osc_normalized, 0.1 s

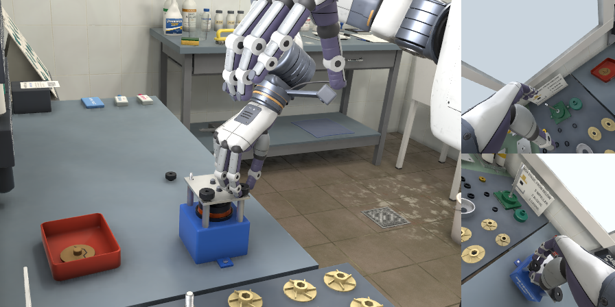R 483 -146 139, 0 0 -100, 94 33 0, 21, tips 15 28 124, 24 65 125, 7 63 125, -10 41 66, -22 39 59. L 572 116 391, 0 0 -100, -100 0 0, 96, tips 15 12 123, 21 -106 124, 4 -106 125, -13 -107 122, -28 -104 102. Base. Camera 819 528 505, -39 -84 -38, -92 39 6

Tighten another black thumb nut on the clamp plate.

[0.000, 0.000, 0.000, 0.001, -0.001, -0.094, 0.94, 0.006, 0.052, -0.013, -0.001, -0.020, -0.007, -0.006, -0.017, -0.004, 0.000, 0.000, -0.015, -0.001, 0.000, -0.019, 0.000, 0.000, 0.000, 0.000, 0.000, 0.000, -1.00, 0.000, 0.000, 0.000, 0.000, 0.000, 0.000, 0.000, 0.000, 0.000, 0.000, 0.000, 0.000, 0.000, 0.000, 0.000, 0.000, 0.000, 0.000]
